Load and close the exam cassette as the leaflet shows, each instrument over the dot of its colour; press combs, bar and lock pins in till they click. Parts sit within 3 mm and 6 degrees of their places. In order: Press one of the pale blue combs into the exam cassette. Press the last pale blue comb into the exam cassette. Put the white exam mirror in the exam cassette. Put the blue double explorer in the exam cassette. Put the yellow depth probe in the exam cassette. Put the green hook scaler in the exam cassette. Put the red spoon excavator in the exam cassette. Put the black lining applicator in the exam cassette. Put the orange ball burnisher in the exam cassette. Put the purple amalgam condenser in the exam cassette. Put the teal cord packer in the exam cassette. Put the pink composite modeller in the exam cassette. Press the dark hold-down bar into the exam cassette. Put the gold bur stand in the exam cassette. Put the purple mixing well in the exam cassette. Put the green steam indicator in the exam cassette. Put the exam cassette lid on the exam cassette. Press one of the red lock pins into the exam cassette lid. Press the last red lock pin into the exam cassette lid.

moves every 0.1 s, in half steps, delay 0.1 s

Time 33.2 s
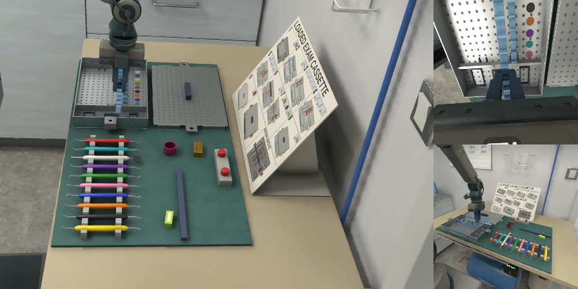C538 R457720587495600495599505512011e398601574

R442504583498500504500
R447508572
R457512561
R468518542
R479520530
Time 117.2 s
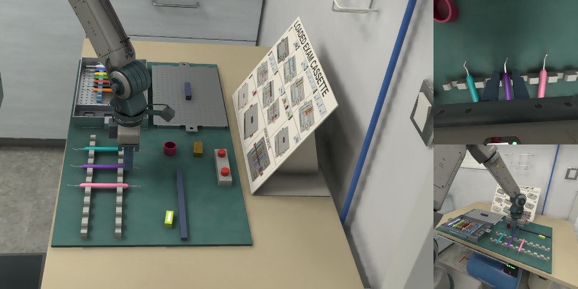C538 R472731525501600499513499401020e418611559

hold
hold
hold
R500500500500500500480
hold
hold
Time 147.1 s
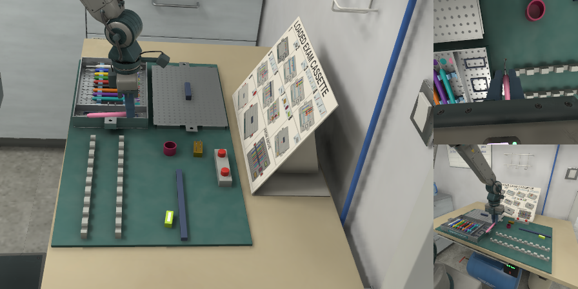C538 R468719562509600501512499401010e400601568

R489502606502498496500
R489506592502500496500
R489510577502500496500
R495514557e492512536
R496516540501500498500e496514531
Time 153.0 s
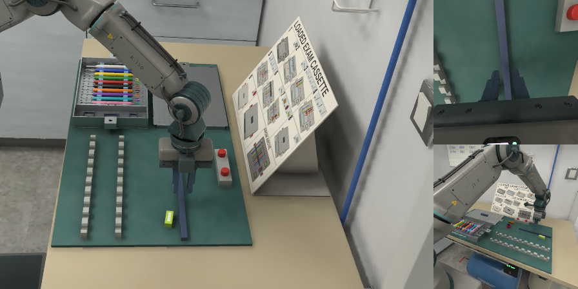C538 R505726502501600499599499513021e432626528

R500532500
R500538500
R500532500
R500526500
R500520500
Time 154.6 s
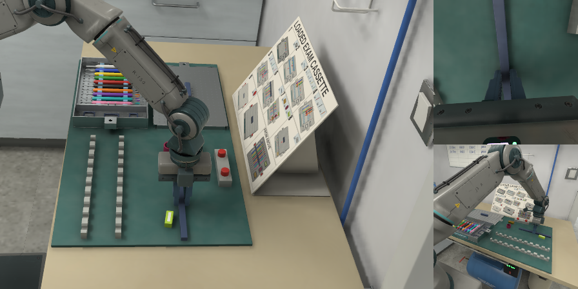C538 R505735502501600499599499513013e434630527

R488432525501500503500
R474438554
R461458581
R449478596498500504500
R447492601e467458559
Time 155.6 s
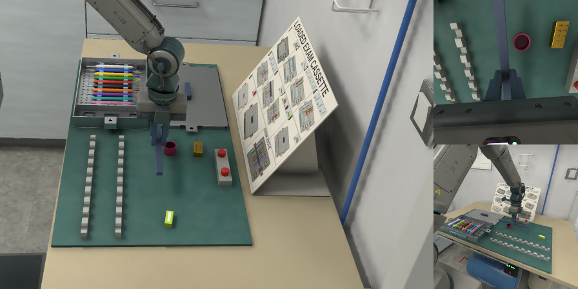C538 R487721538497600499599503512013e418610547

R446498603500500504500
R446498603
R448500604
R446500603499500502500
R447500601500500504500
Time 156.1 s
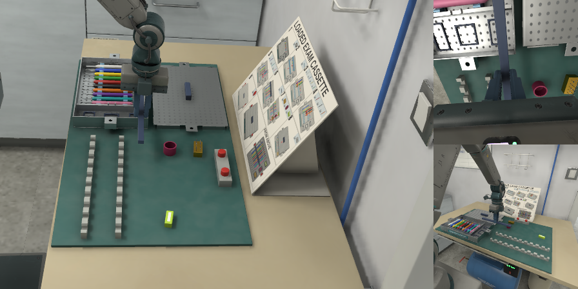C538 R473721565495600499599505512013e410605558

R449500602500500504500e475496548
R449500602
R446498603499500502500
R449500596501500503500
R455504589500500504500
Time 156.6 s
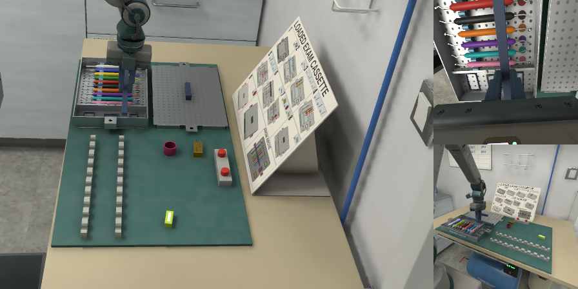C538 R460721591493600499599507512013e403603569

R460508578
R466512566
R475516548
R483520532
R492514516
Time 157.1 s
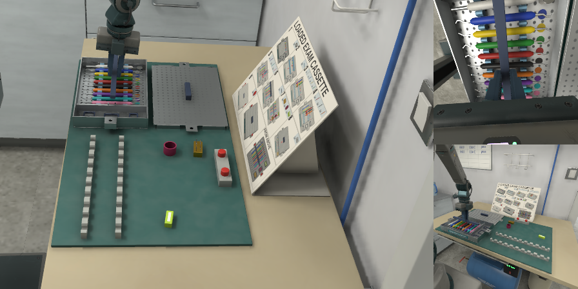C538 R450723610491600498599509512013e401605578

hold
hold
hold
hold
hold
hold
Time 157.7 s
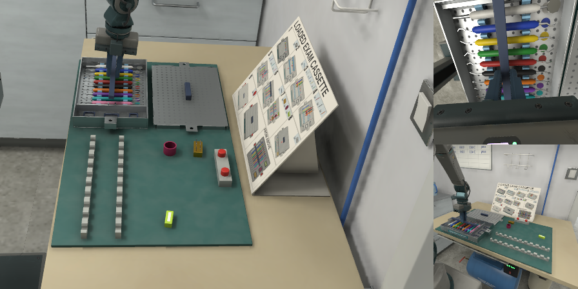C538 R449725613491600499599509512013e402606579

R501508498498500513500
R501514498498500523500
R503518499499500520500
R500516500
R500510500500500500500
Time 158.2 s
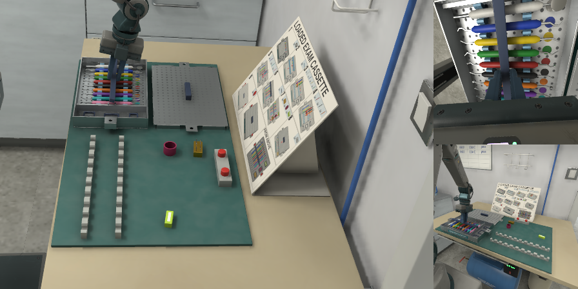C538 R450727612480598498597520512013e407610579

R504504502499500497500
R504504500502500487500
R500506500504500478500
R500506500504500473500
R498506499503500475500
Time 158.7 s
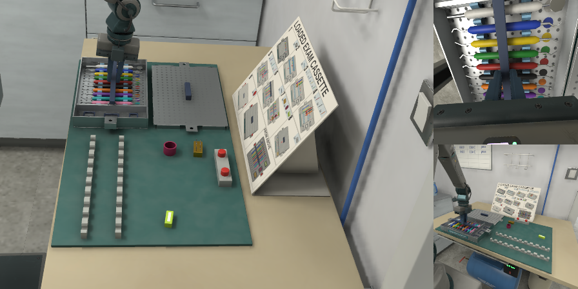C538 R450729612492600500599508512013e405608580

hold
R500502500500500496500
hold
hold
R500510500
R500518500
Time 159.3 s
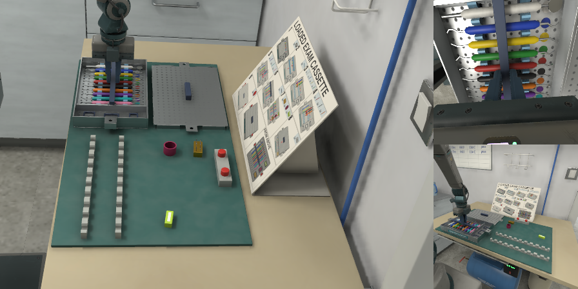C538 R449730613500600500599500512013e401606580

R500524500
R500530500
hold
hold
R499518497
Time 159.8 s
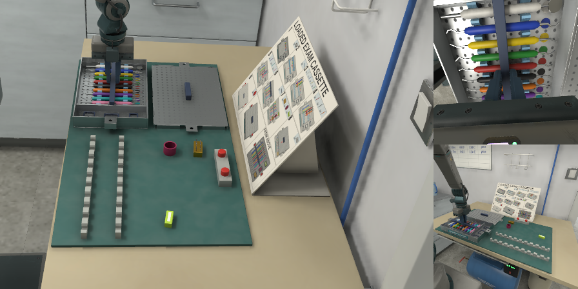C538 R449730613501600501599499512013e401606581

R501506498
R501500498
R501496498
R501494498
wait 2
R501494498500500500523
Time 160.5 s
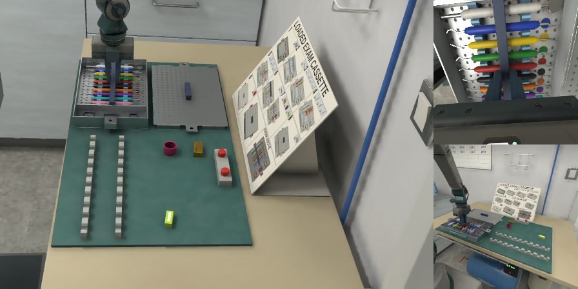C538 R449730613500600501599499512013e400606580

hold
hold
hold
R501490498
R506468492
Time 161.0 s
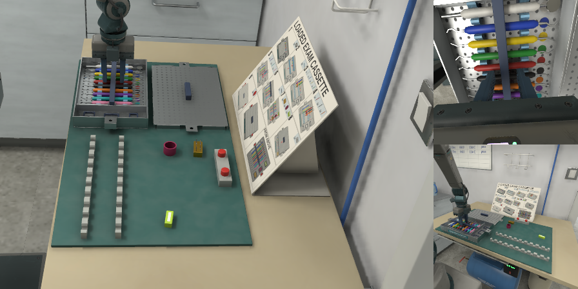C538 R450729612501600501599499512036e400605580

R526458475e488486483
R550466451500502500500e504492478
R569482436
R578490426500504500500
R579496425
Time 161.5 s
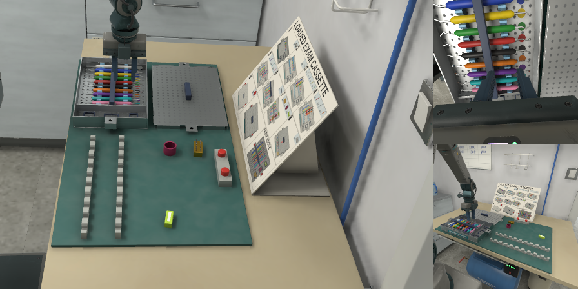C538 R458722604500600501599500512036e401603575

R579500425498502499500
R579500423498502499500
R579500423500504500500
R579500423
R579502425500504500500
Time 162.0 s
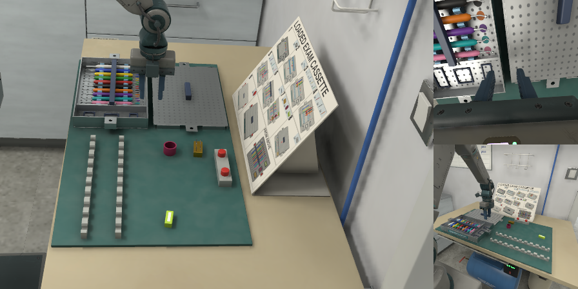C538 R479721584500600500600500509036e412608567

R579502425
R579500425
R576502426501502498500
R571504432500504500500
R560508440e538540481
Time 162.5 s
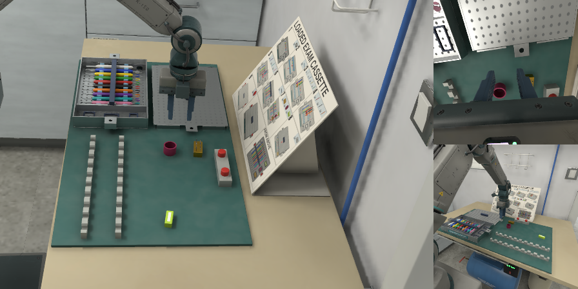C538 R500721562500600500600500507036e424617558

R553510450498502499500
R541514460
R530520470
R518518482
R508510493
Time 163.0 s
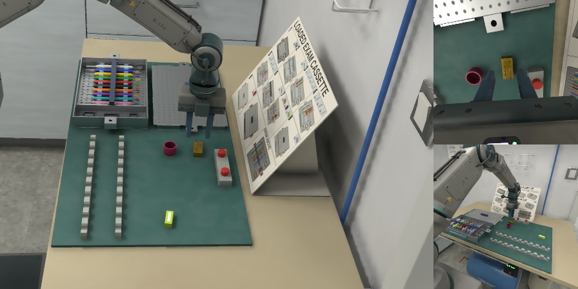C538 R512725551500600499600500505036e433626553

hold
hold
hold
R499514502
R499528502501502498500
R500534500
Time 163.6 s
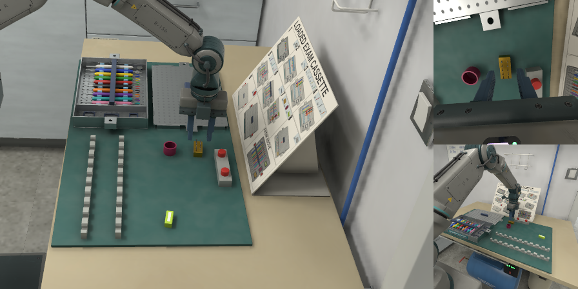C538 R512726551500600499600500505036e434628553

R501526498
R500522500
R500518500
R500510500
hold
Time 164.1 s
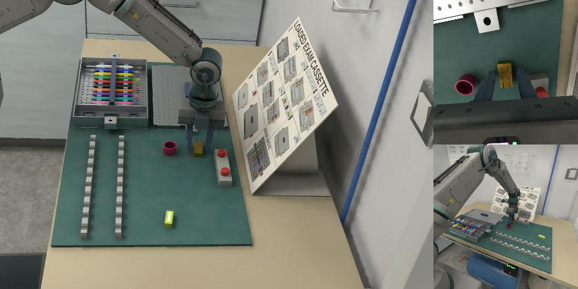C538 R512733551501600500600499504036e436631553

hold
R500500500500500500464
hold
hold
hold
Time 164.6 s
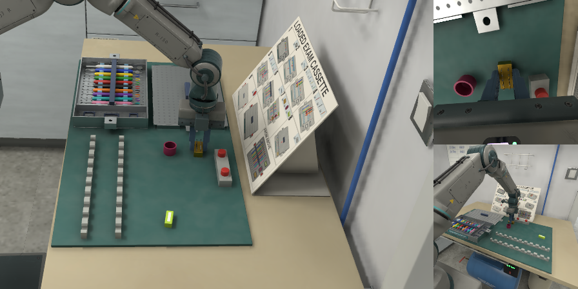C538 R512734551501600500600499504021e436631553

R500496500
R500472500
R496446500
R471432508
R443438517499498502500
R414458527
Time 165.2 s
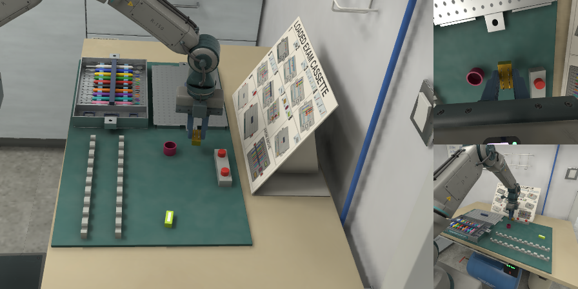C538 R509724552501600500600499504021e432625553

R398478533500496500500
R390492536500496500500
R388496535499496502500e431444518
R388498535501496503500e432450516
R389498533501496503500
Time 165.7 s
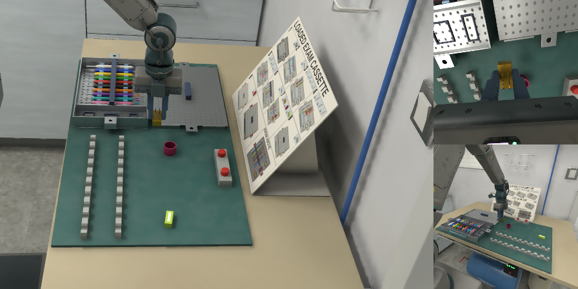C538 R482719561501600500600499507021e415608556

R389498533499496502500
R390500534
R395502534500496500500
R403504531
R414508525499496502500
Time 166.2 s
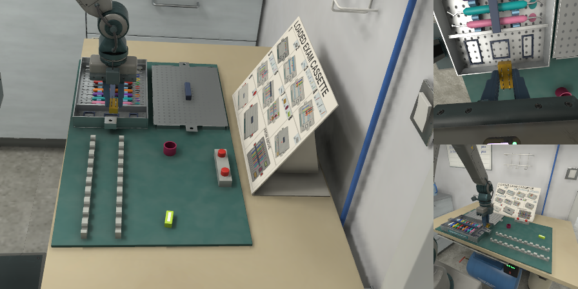C538 R457719569501600500599499510021e397597558

R430512522
R448516515
R466518510
R482514505
hold
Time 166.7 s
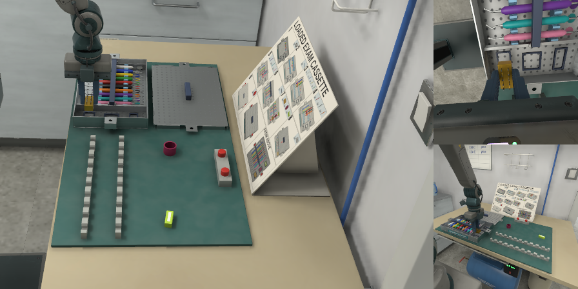C538 R440723574501600499599500512021e390594559

hold
hold
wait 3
R500514500501500498500
R501528503504498497500
R501534503
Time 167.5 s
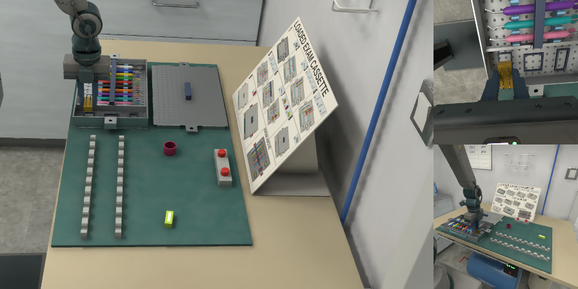C538 R440725574501600500599499512021e391594559

R500532500
R498524499
R498518499
R500514500
R500512500
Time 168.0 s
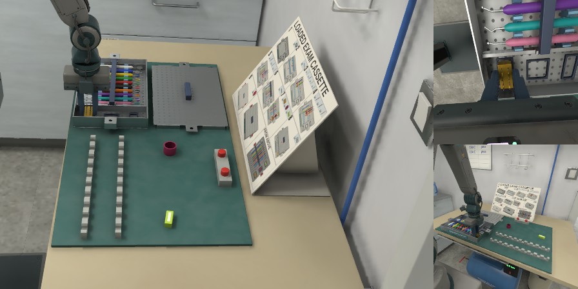C538 R440732574501600501599498513021e397597561

hold
hold
hold
R500500500500500500520
hold
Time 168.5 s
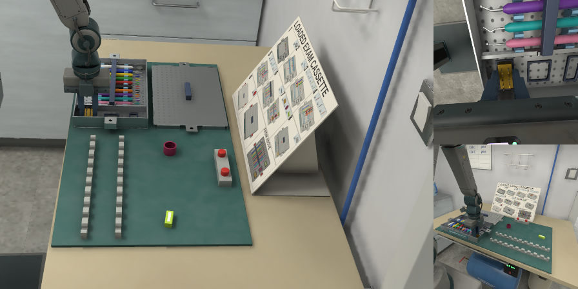C538 R440733574501600501599498513021e398598562

hold
hold
R501486498
R501462498
R517446493
R545446480
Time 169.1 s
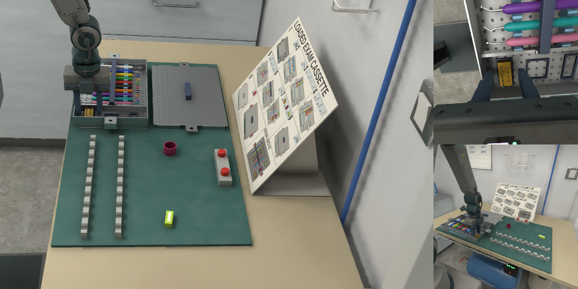C538 R440730574501600501599499513041e395596560

R575462465
R590480457499500502500e537516493
R596492453
R598498454
R600500450
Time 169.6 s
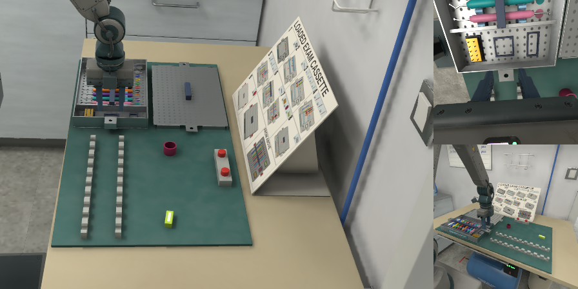C538 R455722567501600501599499513041e399598557

R600500450
R595502455
R589506459
R578508462
R567510468
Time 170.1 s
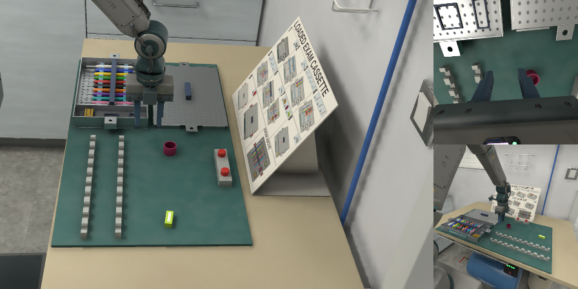C538 R482722553500600500599500513041e415607552

R552516476
R537522482
R523518489
R509508495
hold
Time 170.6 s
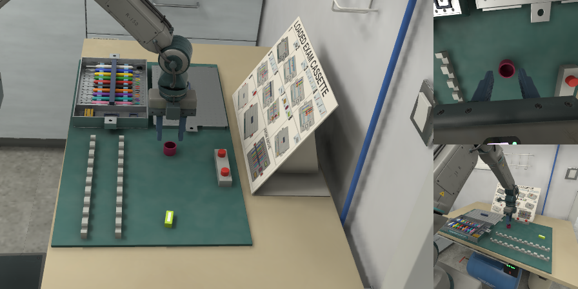C538 R494726547501600500599499513041e424615550

R499500502
hold
hold
R498514499499502502503
R498526499
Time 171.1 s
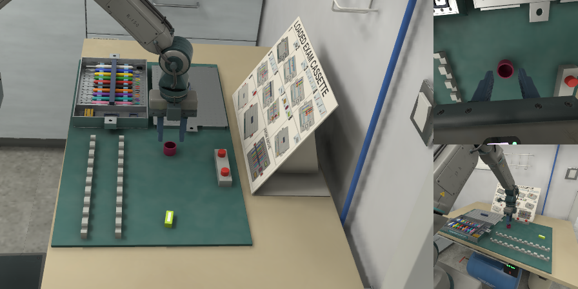C538 R495726547501600500599499513041e424615550

R501532498
R501526498
R500520500
R500516500
R500510500
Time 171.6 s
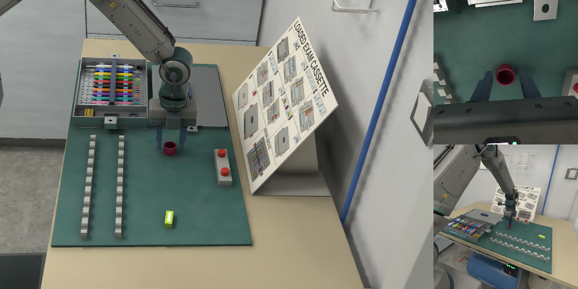C538 R495733547500600500599500512044e427618550

hold
hold
hold
R500500500500500500460
R500500500500500500460
R500500500500500500470
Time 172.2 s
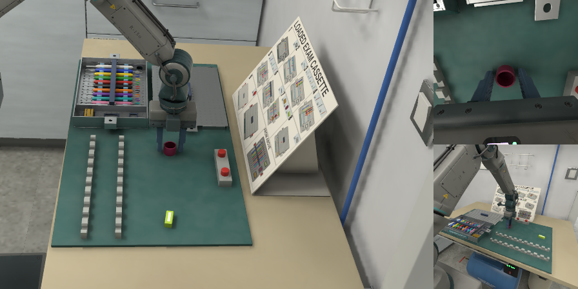C538 R495734547500600500599500512041e427619550

hold
R500484500e492492507
R500458500
R488438507
R468434520
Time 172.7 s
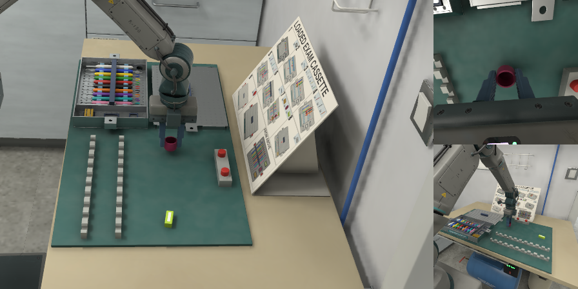C538 R495728547500600500599500512031e426617551

R443448539
R423468554
R410486561
R407494564
R410500563500500500500
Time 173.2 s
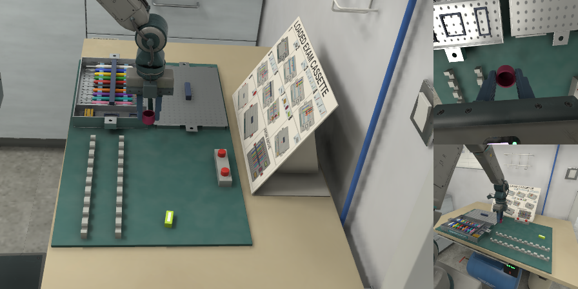C538 R480719558501600500599499512031e412605554

R414502558
R425506550
R434510544
R449514536
R464520525
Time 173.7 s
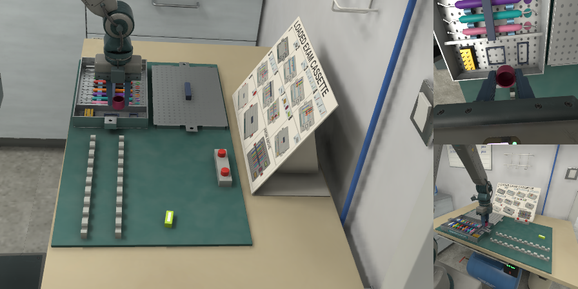C538 R459720572501600500599499512031e399598559

R480518515
R491510505
R497502501
hold
hold
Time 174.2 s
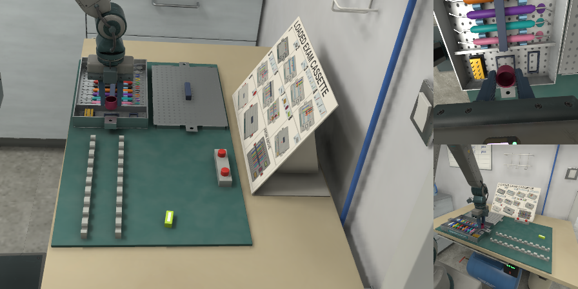C538 R454724576501600500599499512031e399598561

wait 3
R501514498500498500500
R501528498
R500536500
R500532500
R500524500e515512514
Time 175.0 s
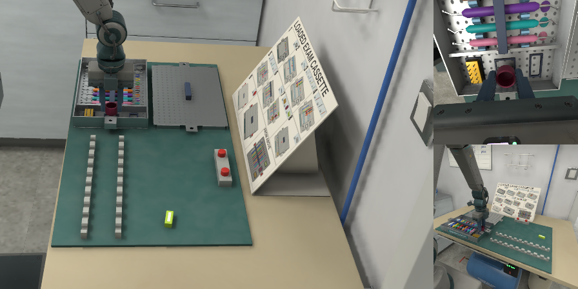C538 R454729576500600500599500513031e402600562

R500520500
R500514500
R500512500
hold
hold
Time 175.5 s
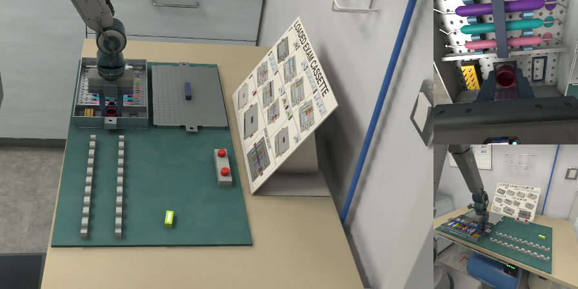C538 R454733576501600500599499513031e405602564

hold
R500500500500500500510
R500500500500500500507
hold
hold
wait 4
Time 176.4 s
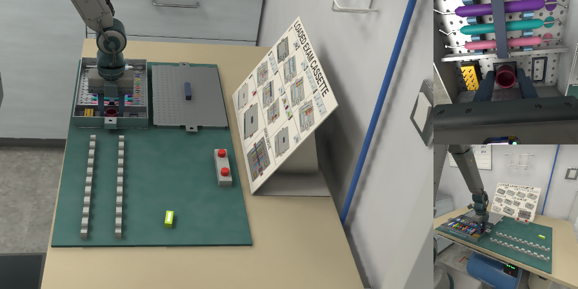C538 R454733576501600500599499513038e405603564

R500486500
R500460500
R509444482
R525446452500502500500
R542462422500504500500
R550478406500506500500
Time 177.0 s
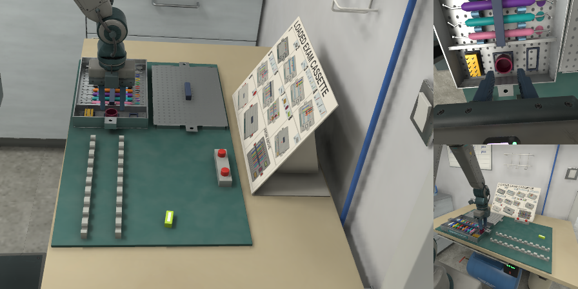C538 R456724572501600500599499512038e400599560

R551490403500506500500
R552498401
R551502398500504500500
R551500398500506500500
R551500400500506500500e536524466
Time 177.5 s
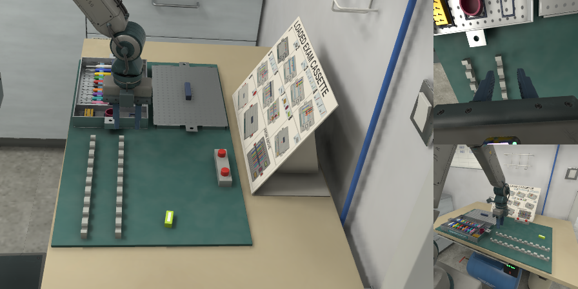C538 R469721546501600500600499508038e406601549

R552500401500504500500
R554502402498504499500
R553500399498506499500
R553500399500506500500
R552500401500506500500
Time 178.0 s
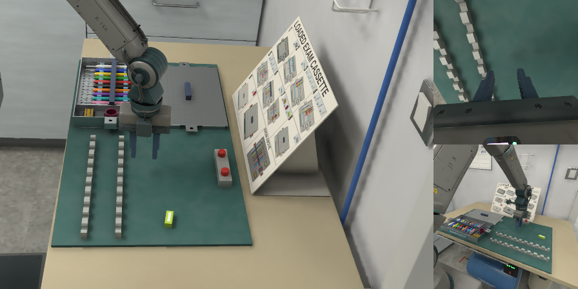C538 R482721520500600500600500503038e416608539

R549504404
R546506409500504500500
R542508418501504498500
R536510431499504497500
R528516447
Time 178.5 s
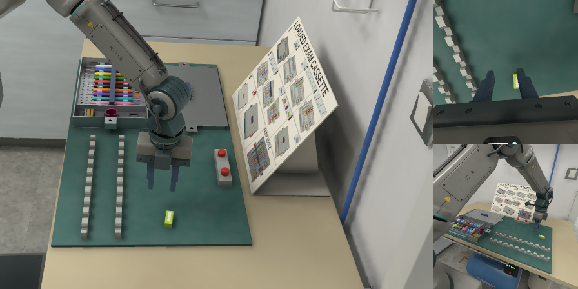C538 R494722496500600500600500499038e425619526

R520520463500502500500
R513520477e517524493
hold
hold
hold
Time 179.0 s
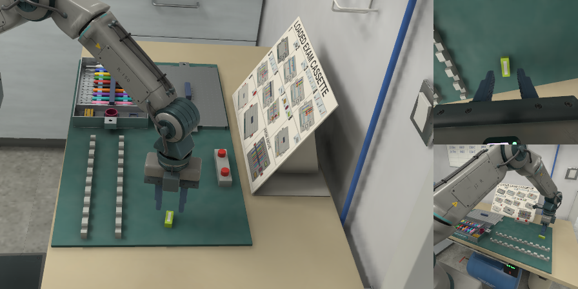C538 R499726487500600500600500498038e430626522

hold
R500514500500500500493
R500528500
R500536500
R500530500498500499500
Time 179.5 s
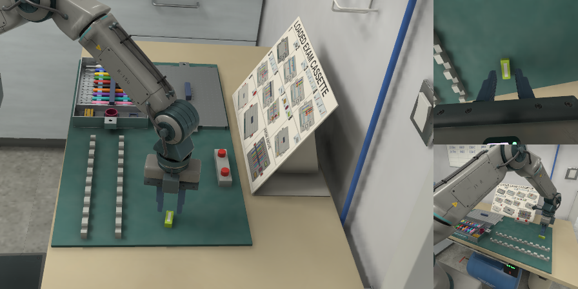C538 R499728487500600500600500498030e431627522

R499524502
R500518500
hold
hold
hold
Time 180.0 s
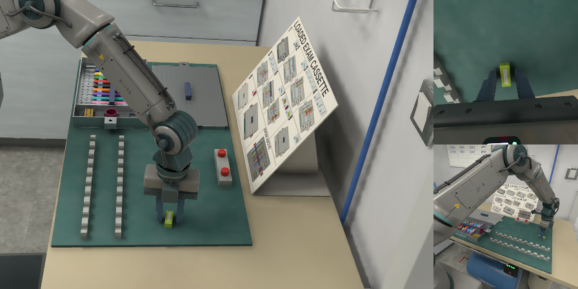C538 R499734487500600499600500498031e432629521

R500500500500500500469
hold
hold
hold
R500496500
R500474500
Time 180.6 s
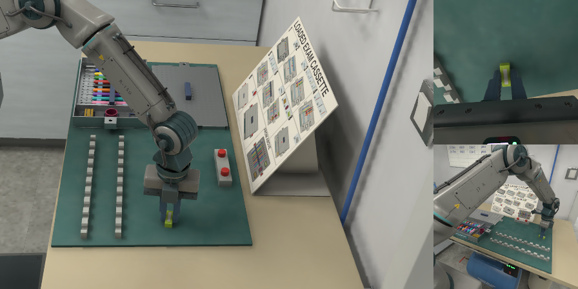C538 R499734487500600499600499498015e432629521

R498448504
R490434524
R482438551500498500500
R473456578499496502500
R466476597501494503500
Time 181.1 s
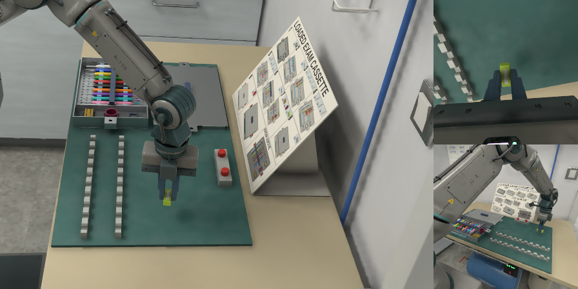C538 R497721494501600499600499499015e427621525

R463492604502494501500
R463498604500494500500
R463498604e470468557
R464498607500496500500e473472556
R462500606502494501500
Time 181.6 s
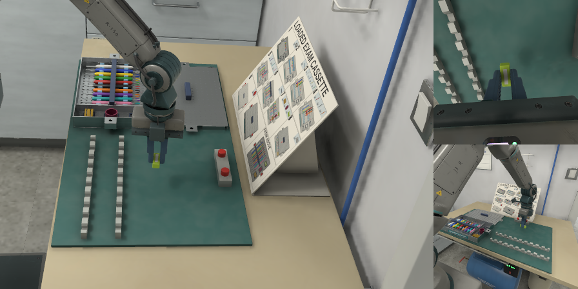C538 R489720518501600499600499503015e419611538

R463500604
R463500604500496500500
R462500606500494500500
R462500606500494500500
R464500602499494502500
